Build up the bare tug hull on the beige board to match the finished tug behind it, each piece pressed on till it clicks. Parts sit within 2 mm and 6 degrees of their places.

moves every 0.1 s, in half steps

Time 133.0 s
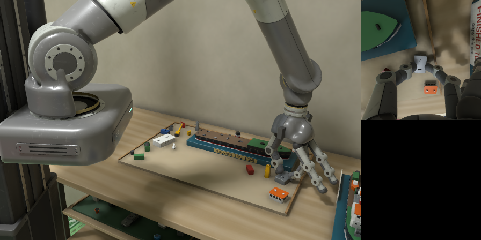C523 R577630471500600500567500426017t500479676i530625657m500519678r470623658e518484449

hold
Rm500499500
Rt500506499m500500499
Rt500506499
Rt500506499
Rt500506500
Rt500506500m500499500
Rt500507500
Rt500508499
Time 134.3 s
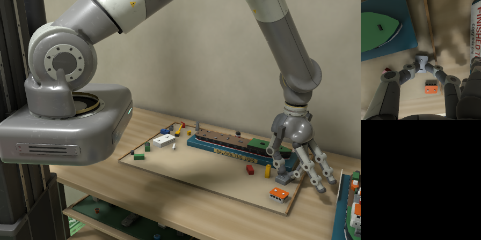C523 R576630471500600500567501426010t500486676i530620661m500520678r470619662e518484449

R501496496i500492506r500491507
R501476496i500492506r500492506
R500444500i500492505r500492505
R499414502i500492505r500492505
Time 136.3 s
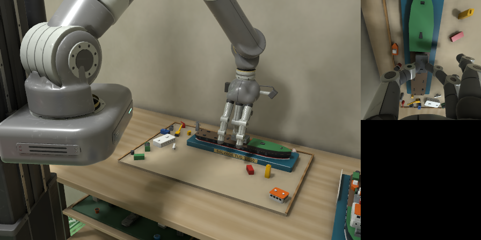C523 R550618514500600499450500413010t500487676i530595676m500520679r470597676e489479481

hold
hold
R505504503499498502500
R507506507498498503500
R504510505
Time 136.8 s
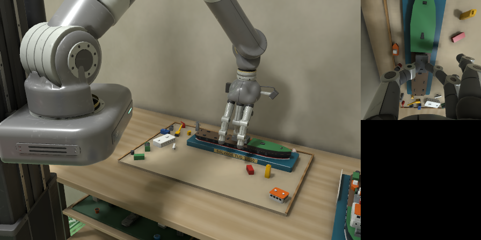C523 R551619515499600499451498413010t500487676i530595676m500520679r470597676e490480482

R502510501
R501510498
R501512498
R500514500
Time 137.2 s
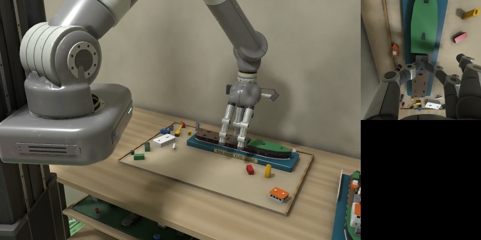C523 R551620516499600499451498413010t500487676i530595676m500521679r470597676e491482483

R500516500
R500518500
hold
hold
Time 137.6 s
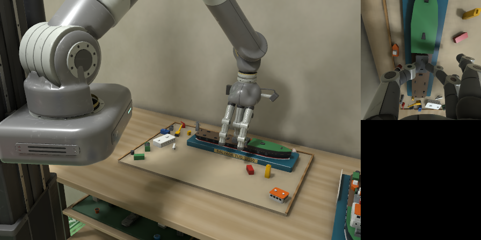C523 R551621516499600498451498413010t500487676i530595676m500521679r470597676e491482483

hold
R499506497t500515493i500503499m500473489r500502499
R499500497t500506497i500513493m500483494r500513492
R499498497t500495499i500521488m500495498r500517490
R501496498t500491500i500526483m500499499r500522485
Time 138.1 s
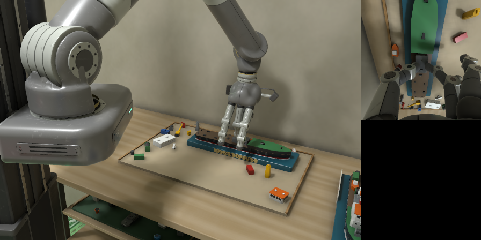C523 R551621515499600498451498413011t500486676i530605671m500520679r470606671e491482483

Rt500491500r500516489
R502494501i500511491r500512490
R498486499t500497500
R498474499i500501499
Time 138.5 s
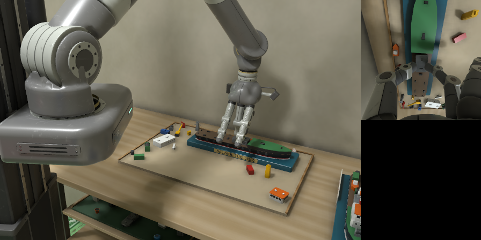C523 R551619515499600498451498413018t500478676i530623658m500519678r470622660e490480482

R498476499i500502498r500503497
R500484500i500503497r500503497
R500492500r500503497
hold
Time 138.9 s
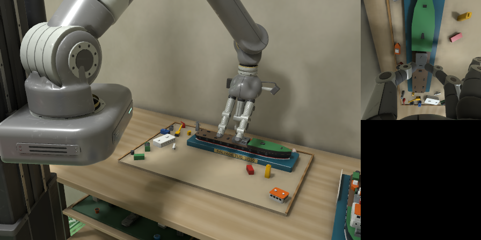C523 R551615515499600499451498413018t500478676i530622659m500519678r470619662e489478481

Rr500503497
Rr500503497
R504500501500498500500t500504500i500502498m500497500r500507494
R520500499500494500500m500496500
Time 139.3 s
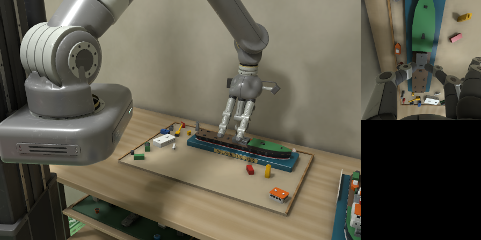C523 R552615516499600498452498412016t500479676i530622660m500518678r470619662e489478481

R541502493500490500500t500504500
R573504489500484500500t500501500
R603504487503476499500t500506498i500501499m500490497r500499501
R615508486503472499500t500502499i500503497m500497499r500500499
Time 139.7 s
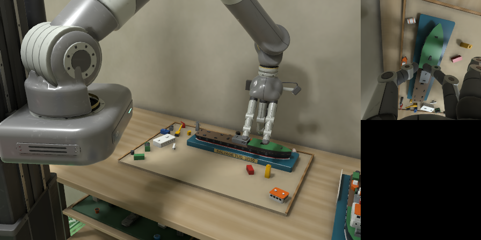C523 R570615513499600499466498406006t500483675i530621661m500512677r470624658e498485479

R614510485503472499500t500508497i500501499m500488495r500497502
R598512486504476498500t500501500i500504496m500499500r500501499
R580514489502482497500t500506498i500501499m500491497r500501500
R558516493501486498500t500498501i500505496m500503502r500506495
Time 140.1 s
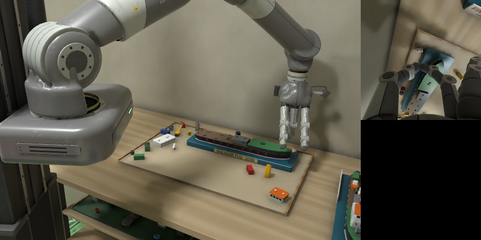C523 R590618511499600499482499402000t500486674i530619662m500507675r470621661e512499475

R539516495503490499500t500497502m500507503
R524514497t500497502i500505496m500507503
R511512498501498498500i500504496
R504508501
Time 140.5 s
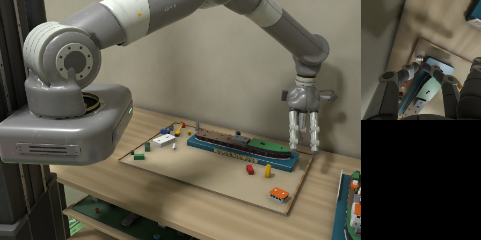C523 R595622510499600500486500401007t500484676i530623658m500513678r470625657e516505474

hold
Ri500501499
hold
hold
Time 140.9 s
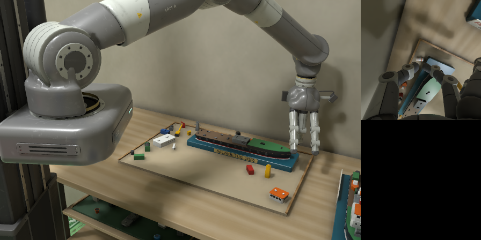C523 R595622510500600500486500401007t500483676i530625657m500514678r470625657e516506474

R499516502500498500500
R497532501498496499500
R498538499
R500530500
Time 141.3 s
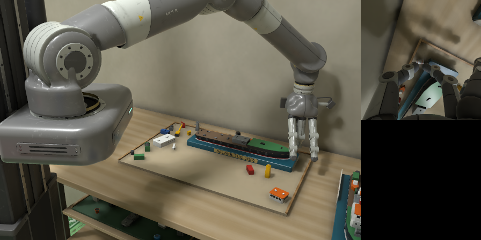C523 R595628510500600499488499401007t500483676i530625657m500514678r470625657e517509474

R501520498
R500508500
R500504500
Rm500502501
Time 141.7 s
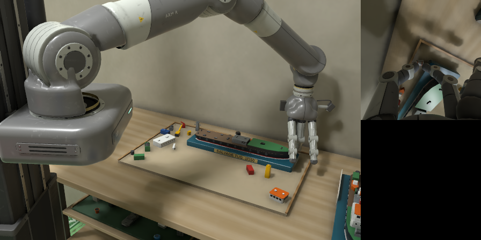C523 R595630510500600500488500401006t500484676i530625657m500513678r470625657e518511475

hold
hold
Rt500505500m500496501
hold
Rt500505500m500496500
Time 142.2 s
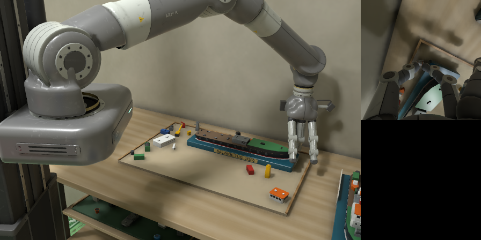C523 R595629510500600500488500401003t500485676i530625657m500512679r470625657e518510475

Rt500506500m500495500
Rt500504498i500499501m500492497
Rt500509496i500494505m500482492r500497503
Rt500515492i500493506m500473486r500493506
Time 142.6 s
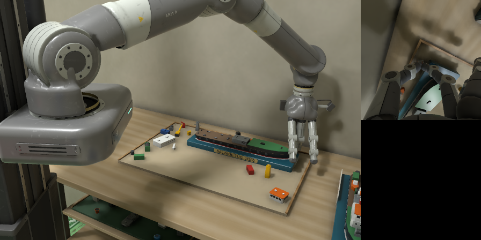C523 R595629510500600500488500401000t500488676i530624658m500510679r470624657e518510475

Rt500517492i500493506m500473486r500491508
R497494501500498500500i500492506r500492507
R496472502500494500500i500492506r500492506
R483450503500472500500t500515493i500492506m500476488r500492506
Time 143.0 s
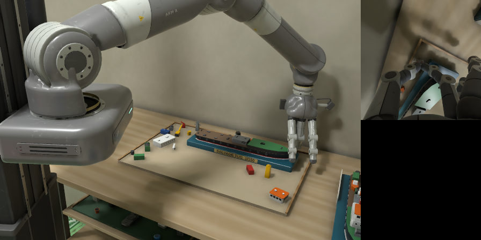C523 R595627511500600500490500401000t500488676i530614665m500510679r470614666e517508474

R462442506500438500500t500510495i500492505m500484492r500493505
R448450506500414500500t500509496i500492505m500485493r500494504
R441464509499404502500t500510495i500492505m500483492r500497502
R438476509499400502500t500512494i500492505m500480490e487448472
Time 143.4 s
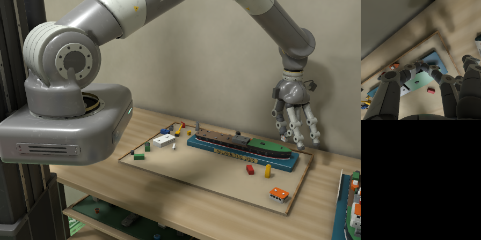C523 R584617512501600500548500412000t500488676i530605671m500510679r470607671e512493471

R438482509499398502500t500514494i500493504m500478489e490454469
R440484508499398502500t500515493i500496502m500475487
R440486510499398502500t500517492m500473486
R440490510499398502500i500498500
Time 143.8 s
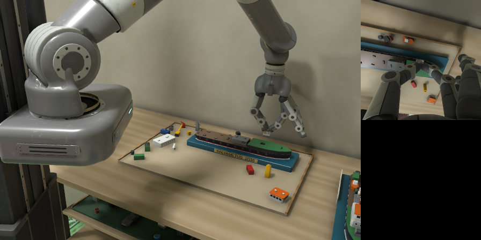C523 R571613514501600500596499473000t500488676i530599675m500510679r470607671e509483464

R438492509499398502500i500498501
R438494509499400502500i500497501
R440496510499402502500
R446498509500408500500
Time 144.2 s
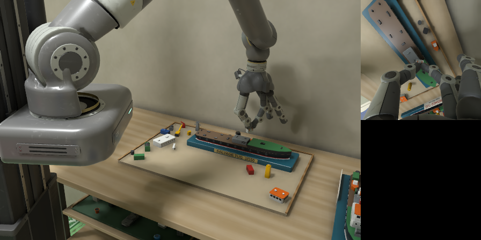C523 R557612516501600500587499550000t500488676i530596676m500510679r470607671e508478460

R454496508500422500500
R463500504499440502500
R476504503499460502500
R486510503499476502500
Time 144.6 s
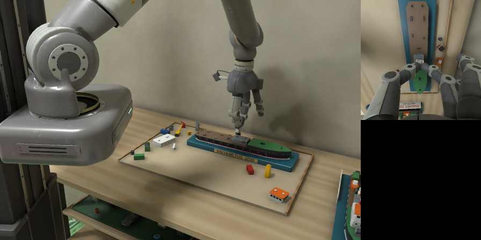C523 R549612518501600500554499584000t500488676i530595676m500510679r470607671e507476457

R494514501
R498512499
R501508498t500515493i500499500m500476488
Rt500510496i500498501m500484492r500499500
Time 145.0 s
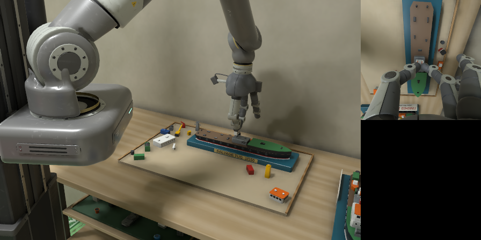C523 R548614518500600500550500587000t500488676i530595676m500510679r470607671e508477458

R500500500t500508497m500487494
Rr500499501
Ri500501500r500495502
hold
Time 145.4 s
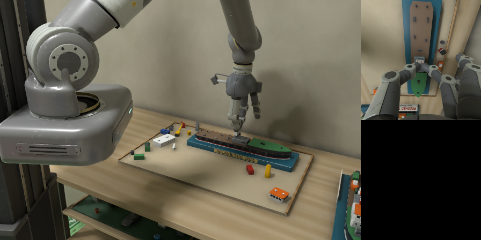C523 R548614518500600500550500586000t500487676i530594677m500510679r470606672e508477458

R499502497501500498500r500498501
R501504496502498497500r500495502
R501506496502498497500
R499510497
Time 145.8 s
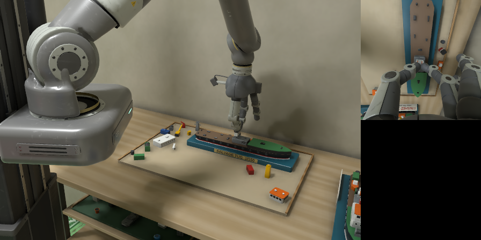C523 R548615517502600501550498587000t500488676i530595677m500510679r470599675e508477458

R500512500r500496502
R500512500
R500514500t500509496m500485493
R500518500t500511495m500483492
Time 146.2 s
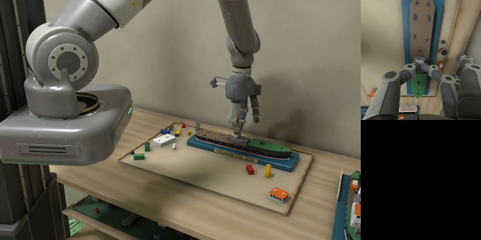C523 R548616517502600501549498587000t500487676i530595677m500510678r470595676e508478458

R500518500t500512494m500480490
Rt500514494m500478489
Rt500516493m500476488
Rt500518492m500473486
hold
R498512499t500515493i500503498m500477488r500503499
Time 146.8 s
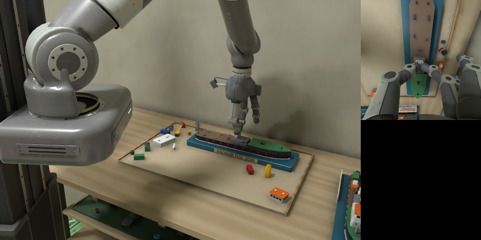C523 R548617517502600501549498587000t500487676i530595677m500509678r470595676e509478458

R498502499t500504497i500514492m500491494r500514492
R498498499t500491500i500520489m500508499r500522487
R498496499t500487500i500521487m500515500r500520488
R498494499t500485501i500516489m500517501r500516489
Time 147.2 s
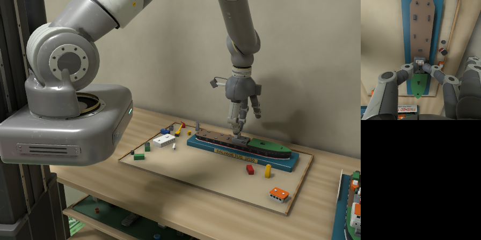C523 R548616517502600501549498587014t500480675i530616664m500518677r470617664e508477458

Rt500491501i500507494m500511501r500510492
R497492501500496500500m500504500r500505496
R486484503500492500500i500505496r500504496
R461482508500478500500m500499500r500502498
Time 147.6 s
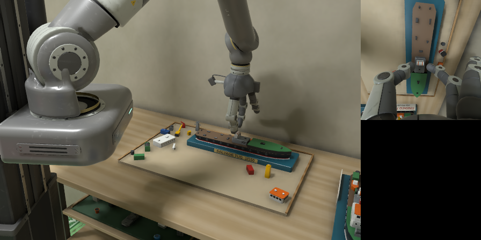C523 R546614518502600501545498589028t500474676i530619662m500525678r470622659e507476457

R426492518500456500500r500503497
R401500522497440501500i500505496
R390504525497434501500i500504496
R387506525499432502500i500503497
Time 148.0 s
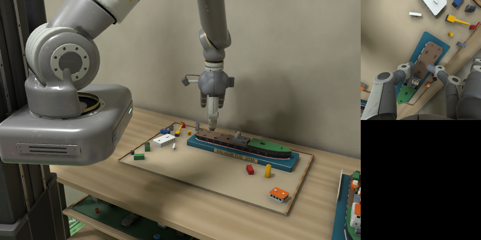C523 R524614523501600501500499600027t500474676i530624658m500524678r470622659e502471459

R388510523499432502500
R390512525499434502500
R391514526497436501500e484504528
R403518522498444499500
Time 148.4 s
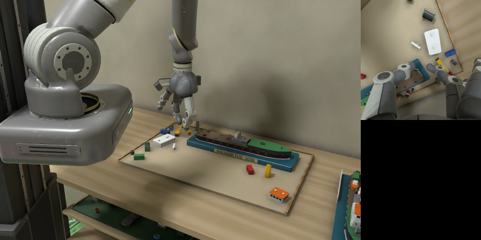C523 R499617528501600500451500587027t500474676i530625657m500524678r470622659e497471464

R421520517500454500500
R439522512499464502500
R457522510499474502500
R474520507500484500500
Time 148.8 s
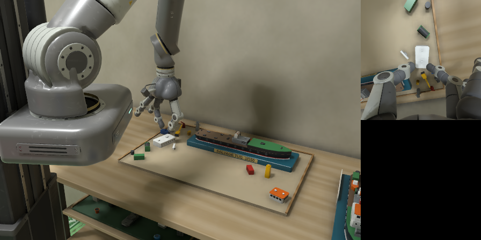C523 R488621531501600500432501573027t500474676i530625657m500524678r470622659e495474471

R486516503502492501500
R493510500
R498504499500500500500
R501502498
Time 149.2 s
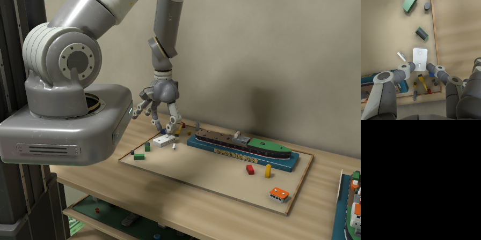C523 R486623531500600500429500570027t500474676i530625657m500524678r470622659e494475473

hold
hold
hold
hold
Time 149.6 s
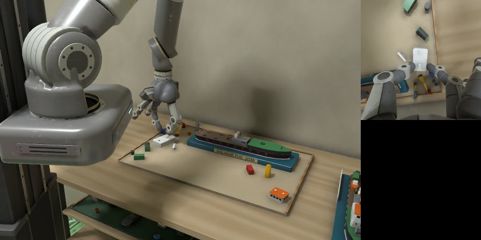C523 R486624531500600500429500571027t500474676i530625657m500524678r470622659e494475473

R499518497
R499536497
R499532497
R498516499502500501500
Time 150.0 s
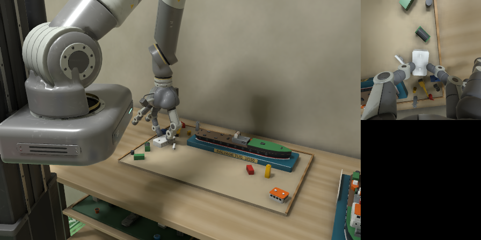C523 R486629531500600500429500571027t500474676i530625657m500524678r470622659e495478476

hold
hold
hold
Rt500504500m500496500r500502498
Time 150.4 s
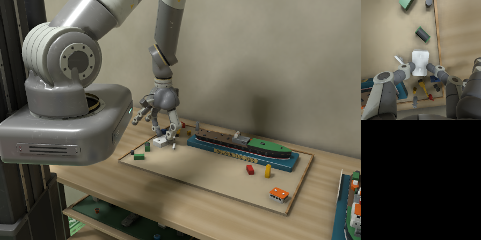C523 R486629531500600500429500571027t500474676i530625657m500524678r470622659e495478476

R500502500t500505500m500500501
Rt500505500
Rt500506500r500503497
Rt500506499m500500499
Rt500507499
Rt500507499
Rt500507499
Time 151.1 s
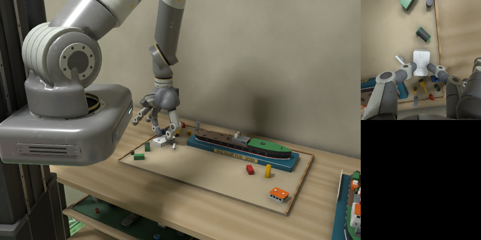C523 R486629530500600500429500571024t500478677i530625657m500526678r470621661e495478476

Rt500507499m500499500
Rt500507499
Rt500507499
hold
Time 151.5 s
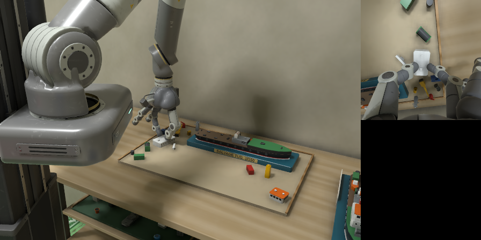C523 R486629530500600500429500571019t500483676i530625657m500525678r470621661e495478476

Rt500503500
Rt500507497i500497502m500489497r500502498
Rt500513494i500493506m500478492r500499501
Rt500519491i500493506m500471488r500495504
R497502501i500492506r500493505
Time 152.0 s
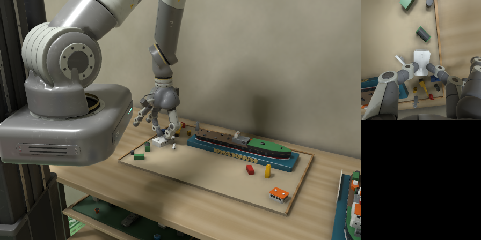C523 R486629530500600500429500571018t500483676i530619662m500524678r470617663e495478476

R500484500i500492506r500492506
R507462497502504501500i500492506r500492506
R538442487502518501500i500492505r500492505
R571436477500532500500i500492505r500495504
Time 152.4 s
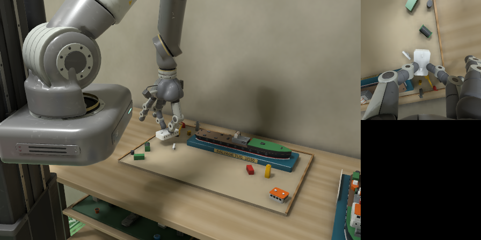C523 R492620529500600501436499577018t500483676i530609669m500524678r470607671e495473470

R595446473500544500500i500492505r500498501
R608460469499550502500i500492505r500497502
R612472467499552502500i500492505r500497501
R614480466500552500500
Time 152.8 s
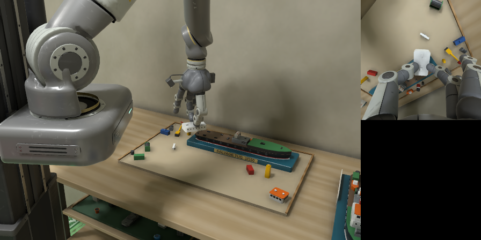C523 R515611522500600501470499595018t500483676i530600674m500524678r470604672e500469458

R614484466500552500500i500496502r500498501
R614488466499552502500r500495502
R614492466498552499500
R614494466498552499500
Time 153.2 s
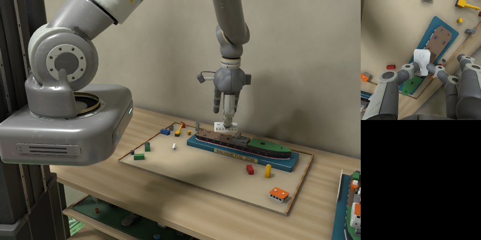C523 R541609514500600500510500599018t500483676i530597676m500524678r470599674e506471452

R612496467500550500500i500498500r500495502
R606500468500548500500
R592502470500542500500
R572506479501534498500
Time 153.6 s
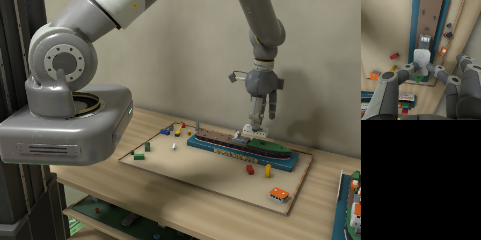C523 R563609508499600500544500590018t500483676i530595676m500524678r470595676e512477449

R545516487499520497500
R519524493499508497500
R504524498
R500516500
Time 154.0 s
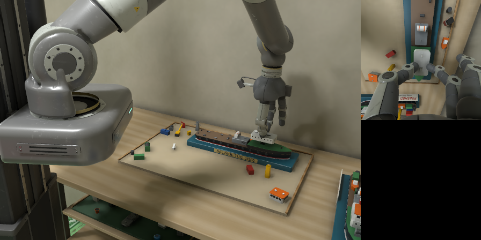C523 R567614506500600500550500587018t500483676i530595676m500524678r470595676e515481450

R499510502500500500500
hold
hold
hold
hold
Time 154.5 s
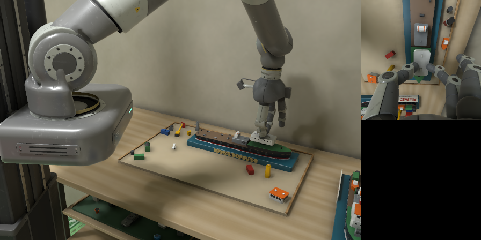C523 R567615507500600500550500587018t500483676i530595676m500524678r470595676e516482451

hold
R499504494
R497506491
R497508493
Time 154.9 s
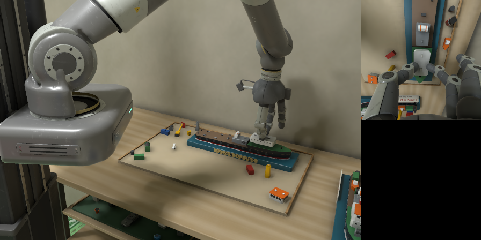C523 R567616505500600500550500587018t500483676i530595676m500524678r470595676e516482450

R498510499
R500514500
R500516500
R500518500
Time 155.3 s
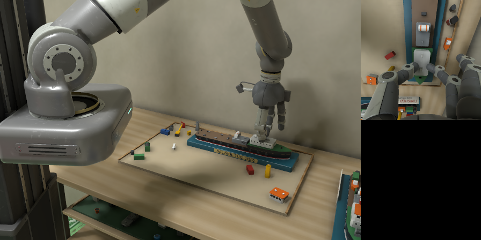C523 R567617505500600500550500587018t500483676i530595676m500524678r470595676e516483451

R500524500
hold
hold
R498510499
R498500499t500513494i500508497m500478491r500508496
